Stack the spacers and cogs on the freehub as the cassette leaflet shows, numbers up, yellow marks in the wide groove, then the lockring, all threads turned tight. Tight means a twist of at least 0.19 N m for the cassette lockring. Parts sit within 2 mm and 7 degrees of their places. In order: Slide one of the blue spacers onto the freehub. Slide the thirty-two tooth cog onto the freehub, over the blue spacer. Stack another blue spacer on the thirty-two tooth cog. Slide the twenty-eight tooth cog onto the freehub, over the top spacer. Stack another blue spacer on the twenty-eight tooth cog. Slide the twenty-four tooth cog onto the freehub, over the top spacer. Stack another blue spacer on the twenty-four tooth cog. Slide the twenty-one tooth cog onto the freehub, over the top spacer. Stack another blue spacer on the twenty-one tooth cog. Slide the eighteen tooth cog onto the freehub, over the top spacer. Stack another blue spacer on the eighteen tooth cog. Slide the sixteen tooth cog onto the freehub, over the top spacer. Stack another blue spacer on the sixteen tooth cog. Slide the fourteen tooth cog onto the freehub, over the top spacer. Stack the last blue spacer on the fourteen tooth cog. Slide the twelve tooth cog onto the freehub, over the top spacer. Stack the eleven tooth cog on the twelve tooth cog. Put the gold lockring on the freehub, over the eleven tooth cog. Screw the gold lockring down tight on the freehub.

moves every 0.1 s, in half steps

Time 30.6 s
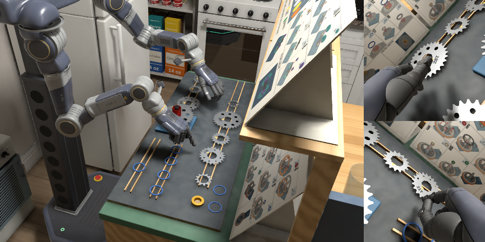C537 R505707498502600499595498469000t533578594i528606624m506540564r490537559l478538555e412696512 L534709571499600494421503562000t564404580i523420605m505416611r487422606l469431591e468678650

hold
hold
hold
R496500499 Li500497502m500499500
L496498499t498498498i501482507m500490505r500496503l499499500
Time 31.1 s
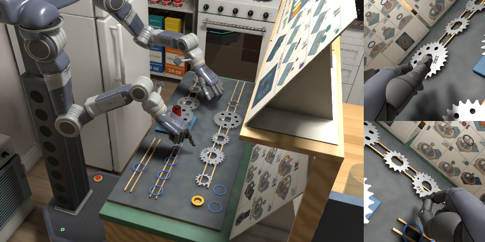C537 R504708498502600499595498469000t533578594i528606624m506540564r490537559l478538555e411696512 L534710571499600494421503562000t564404580i523420605m505416611r487422606l469431591e468678650

Lt495495497i502461506m500468509r499479508l498491505
Lt496494496i503447494m499447501r497457506l496472508
Lt495495497i503458488m499447490r496444493l494459502
Lt494496498i502477488m500466486r497456485l494459492
